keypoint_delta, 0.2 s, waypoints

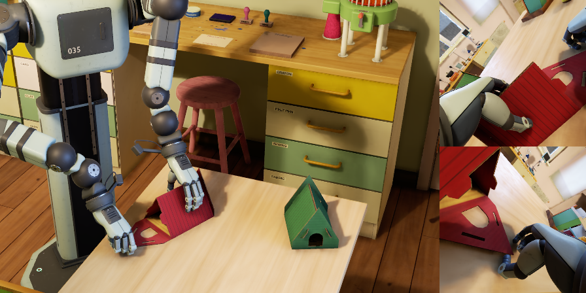R -224 1049 1287, 1 100 -1, 68 -1 -73, 17, tips 14 18 90, 14 60 91, 5 37 63, -8 34 55. L -91 998 1415, -9 99 -8, -67 0 74, 60, tips 13 -3 105, 18 -75 105, 3 -76 105, -11 -75 102. Base. Camera 1046, 0 51 86, 100 -1 0

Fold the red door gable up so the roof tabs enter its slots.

R500504500502500497496500503t500501500i500500500m500500501r501500500 L500503500502500497496500504t500498500i500500500m500501500r500501500
